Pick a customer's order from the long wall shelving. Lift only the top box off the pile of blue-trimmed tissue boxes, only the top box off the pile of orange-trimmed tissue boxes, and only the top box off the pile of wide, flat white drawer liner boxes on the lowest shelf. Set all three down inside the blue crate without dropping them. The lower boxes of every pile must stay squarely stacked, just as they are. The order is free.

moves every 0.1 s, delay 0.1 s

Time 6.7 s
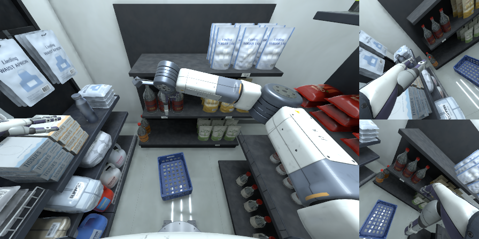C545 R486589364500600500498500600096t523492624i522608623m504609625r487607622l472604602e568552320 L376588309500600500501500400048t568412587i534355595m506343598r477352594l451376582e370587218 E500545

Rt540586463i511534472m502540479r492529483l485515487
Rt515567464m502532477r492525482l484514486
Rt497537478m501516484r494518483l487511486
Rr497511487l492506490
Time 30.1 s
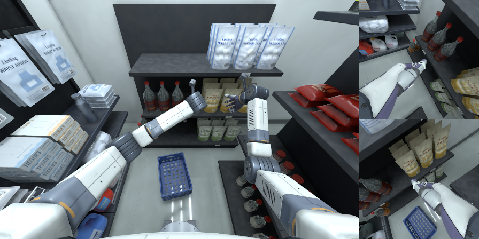C545 R564613396426563521559547565030t569587587i532627612m506637616r480629611l455607599e576610296 L521613385553563556584453474029t568412586i531374613m506363616r479370612l455393599e451594308 E500545

R500475500e501476501 L500475500e501476500
R500472499e501475502 L500472499e501475501
R500473500e501475501 L500473500e501475501
R500476500e500476500 L500476500e500476500
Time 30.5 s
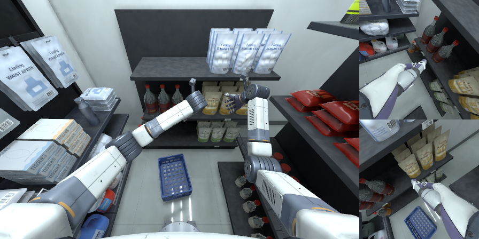C545 R564612396426563521559547565030t569587587i532627612m506637616r480629611l455607599e576610296 L521611385553563556584453473029t568412586i531374613m506363616r479370612l455393599e451594308 E500545

R500479500e500478499 L500480500e500478500
R500484500e499480498 L500484500e500480499
R500492500e499488498
Re500496499
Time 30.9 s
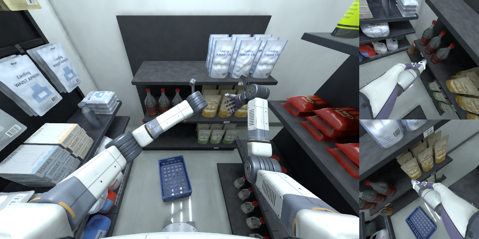C545 R564613396426563521559547565030t569587587i532627612m506637616r480629611l455607599e576610296 L521613385553563556584453474029t568412586i531374613m506363616r479370612l455393599e451594308 E500545

hold
L500499501
hold
hold
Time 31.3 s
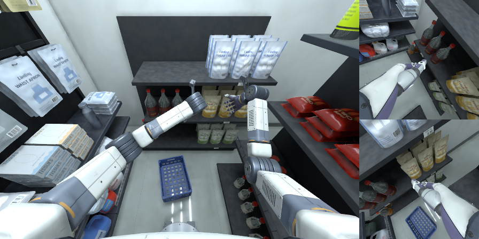C545 R564614396426563521559547565030t569587587i532627612m506637616r480629611l455607599e576610296 L521613385553563556584453474029t568412586i531374613m506363616r479370612l455393599e451594308 E500545

hold
hold
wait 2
B500500503
B500500510
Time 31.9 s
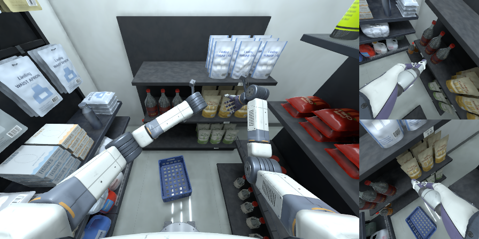C545 R564613396426563521559547565030t569587587i532627612m506637616r480629611l455607599e576610296 L521613385553563556584453474029t568412586i531374613m506363616r479370612l455393599e451594308 E500545

B501500520
B501500530
B501500539
B502500546
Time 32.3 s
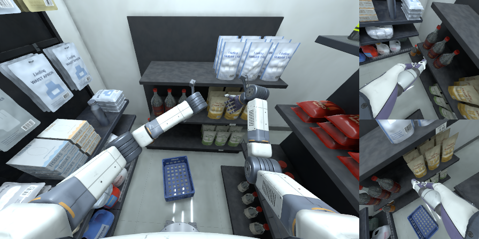C545 R564613396426563521559547565030t569587587i532627612m506637616r480629611l455607599e577609295 L521613385553563556584453474029t568412586i531374613m506363616r479370612l455393599e452594309 E500545

B502500554
B502499561
B502499568
B503500572
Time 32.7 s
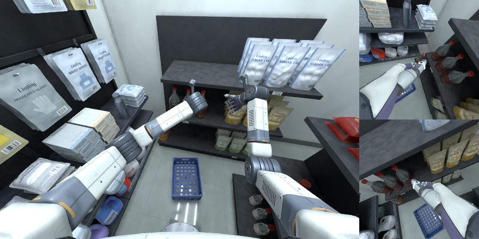C545 R564613396426563521559547565030t569587587i532627612m506637616r480629611l455607599e578609294 L521613385553563556584453474029t568412586i531374613m506363616r479370612l455393599e453594309 E500545

B503500576
B503499578
B503498580
B503498581
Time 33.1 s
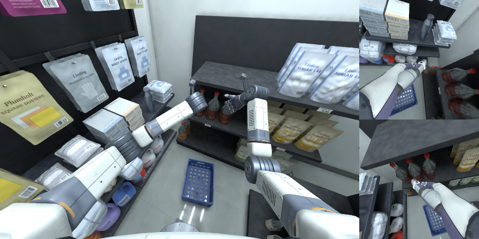C545 R564613396426563521559547565030t569587587i532627612m506637616r480629611l455607599e579609293 L521613385554563556584452474029t568412586i531374613m506363616r479370612l455393599e454594309 E500545

B503499579
B503499578
B502498576
B502498572
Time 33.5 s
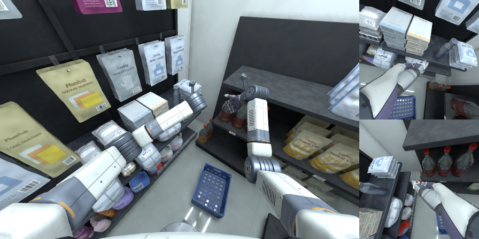C545 R564613396426563521559547565030t569587587i532627612m506637616r480629611l455607599e579609293 L521613385554563556584452474029t568412586i531374613m506363616r479370612l455393599e453594309 E500545

B502499568
B501498561
B501498554
B502499546
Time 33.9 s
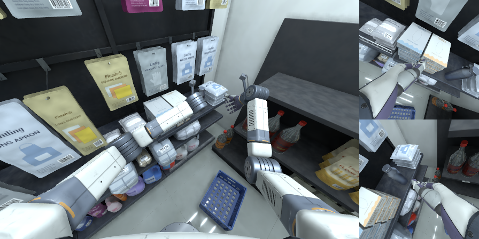C545 R564613396426563521559547565030t569587587i532627612m506637616r480629611l455607599e578609294 L521613385554563556584452473029t568412586i531374613m506363616r479370612l455393599e453594309 E500545

B501499537
B500499529
B500500520
B500500510
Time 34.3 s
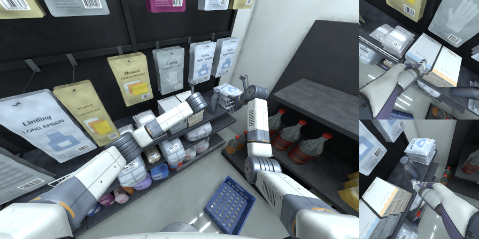C545 R564613396426563521559547565030t569587587i532627612m506637616r480629611l455607599e577609295 L521613385554563556584452473029t568412586i531374613m506363616r479370612l455393599e452594308 E500545

hold
hold
hold
hold
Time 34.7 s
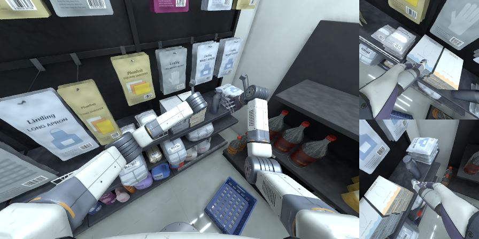C545 R564613396426563521559547565030t569587587i532627612m506637616r480629611l455607599e576609296 L521613385553563556584453474029t568412586i531374613m506363616r479370612l455393599e451594308 E500545

hold
hold
hold
hold
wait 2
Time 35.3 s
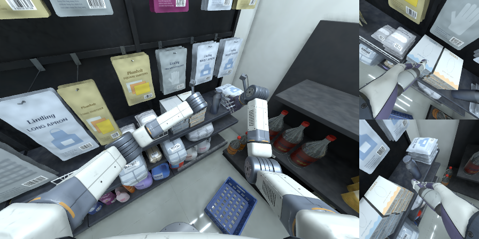C545 R564613396426563521559547565030t569587587i532627612m506637616r480629611l455607599e576610296 L521613385553563556584453474029t568412586i531374613m506363616r479370612l455393599e451594308 E500545

hold
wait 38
R485503498500498500500e498502498 L495503496500498500500
R469506496500495500500e499504496 L489506492500495500500
R454509494500493500500e500505495 L483510490500492500500
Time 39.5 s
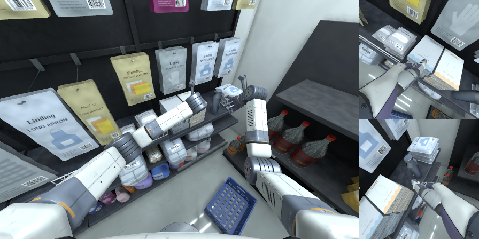C545 R560614396425563520558547566030t569587587i532627612m506637616r480629611l455607599e576610295 L520614384552563557584453475029t568412586i531374613m506363616r479370612l455393599e450594308 E500545

R449510492500491500500e499506496 L481511489500491500500
R446511491500490500500e497505497 L481511490500491500500
R446511490500490500500e495504498 L481511491500491500500
R447511488500491500500e496502498 L480511492500490500500
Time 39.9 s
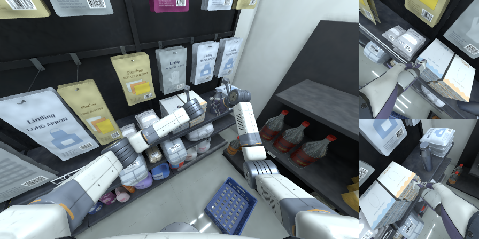C545 R540618392424564511549547573030t569587587i532627612m506637616r480629611l455607599e575612294 L512618380545563563587453485029t568412586i531374613m506363616r479370612l455393599e447598305 E500545

R448511489500491500500e497500500 L479511494500491500500
R456511500500493501500e498493508 L479511505500493500500
R466511513500496501500e499486515 L480511516499496500500
R479508519500498500500e499482517 L485509521499498500500
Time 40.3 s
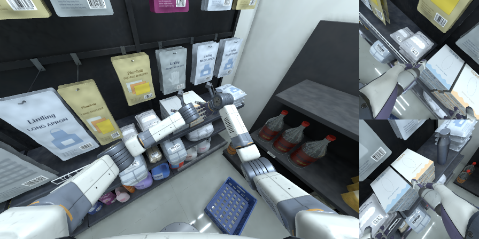C545 R520622390423563502541547578030t569587587i532627612m506637616r480629611l455607599e574612295 L503622380538563568588452495029t568412586i531374613m506363616r479370612l455393599e443602303 E500545

R487504519e496484515 L489504520
R492500516 L491501516
R492499515 L491499514
R492500515 L491499515
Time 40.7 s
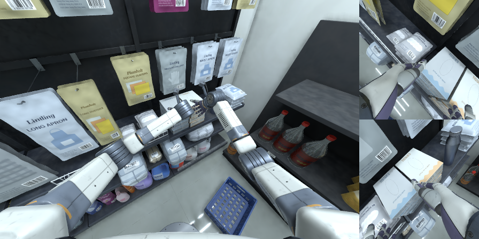C545 R514624396423563501540547578030t569587587i532627612m506637616r480629611l455607599e572605301 L499624387537564568588452496029t568412586i531374613m506363616r479370612l455393599e441600304 E500545

R491500515 L491500515
R492500514 L492501514
R493500511 L495500511
R494500503m501501500 L502499507
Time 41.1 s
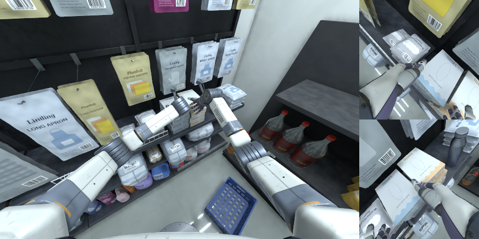C545 R511624402423564501540547578030t569587587i532627612m505637616r480629611l455607599e567601305 L495624393537564568588452496029t568412586i531374613m506363616r479370612l455393599e441598305 E500545

R493500495 L509499503
R490500491 L513500504
R487500491 L515500506
R485500491m500499500 L515500508
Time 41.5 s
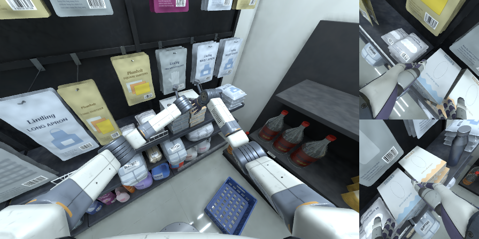C545 R508624401423564501540547578030t569587587i532627612m506638616r480629611l455607599e565601305 L498624395537564568588452496029t568412586i531374613m506363616r479370612l455393599e444597306 E500545

R485500491 L514500507
R489500487 L509500499
R492500484 L505499490e497502499
R495500481m500494505e512508492 L501500484m500506505e490506497
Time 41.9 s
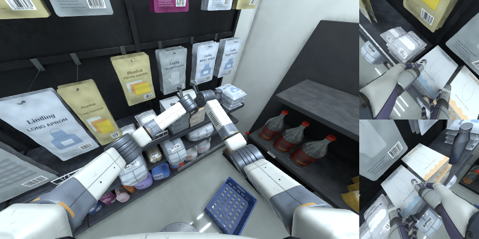C545 R503624396423564502541547578033t569587587i532627612m505643612r480629611l455607599e564604303 L503624396537564568588453497031t568412586i531374613m506357612r479370612l455393599e450595307 E500545

R495500480m500492506e518505493 L499499482m500507506
R495500479m500491507e520503494 L499500480m501509507
R495501478m501490508e515506492 L499500480m501510507
R496501479m501489509 L500500480m501511508
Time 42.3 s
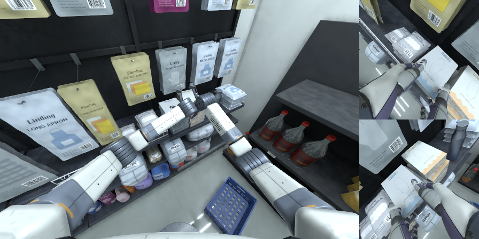C545 R502624389423564503542546578033t569587587i532627612m505643612r480629611l455607599e570606300 L502624389536564568588453497031t568412586i531374613m506357613r479370612l455393599e446598306 E500545

R496500480m501488509 L499500481m500512508
R501500487m501486510 L495500483m501512508
R506500496m501486509 L491500486m501513509
R510501503m501486509 L489500489m501512508
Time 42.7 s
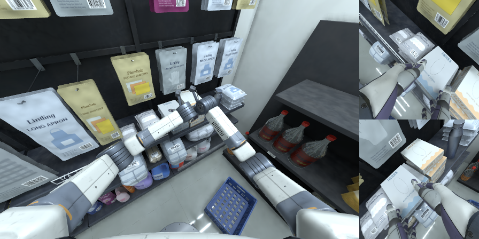C545 R503624383423564503542546578031t569587587i532627612m505639616r480629611l455607599e574609297 L500624382536564568588453497029t568412586i531374613m505361615r479370612l455393599e442602303 E500545

R510501505 L489500493
R507500504m500494503 L493500496
Rm500499500 L496500498m500502501
Rm500507496 Lm500495497
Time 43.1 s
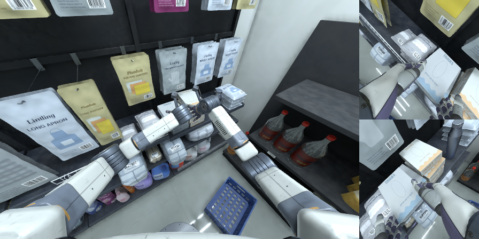C545 R506624384423564502540547578025t569587587i532627612m506628623r480629611l455607599e575609297 L497624379537564568588452496025t568412586i531374613m506371622r479370612l455393599e438604301 E500545

Rm500509494 Lm500492495
Rm500508495
hold
hold
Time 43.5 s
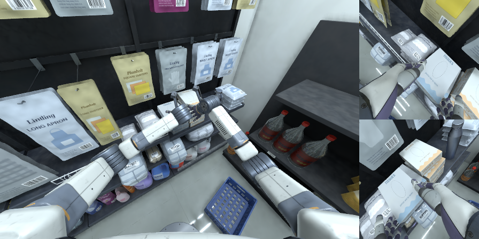C545 R506624384423564501540547578030t569587587i532627612m506637617r480629611l455607599e575609297 L497624379537563568588452496028t568412586i531374613m506364617r479370612l455393599e437604301 E500545

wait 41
R500500501 L500500501
R496500507 L496500507
R491500515 L491501515e496493504
R486501523 L487501523e495491506
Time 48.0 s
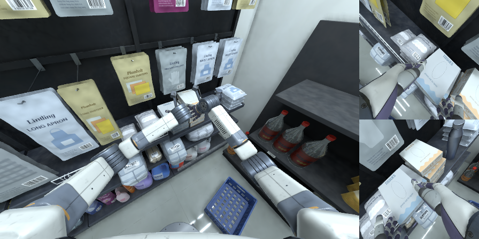C545 R505624386423563501540547578030t569587587i532627612m506638617r480629611l455607599e575608298 L496624381537563568588452496028t568412586i531374613m506363617r479370612l455393599e437604301 E500545

R485502526 L484502527e495491506
R484501528 L484501528e497491506
R484500528500501500500 L484500527
R484500527 L484500527
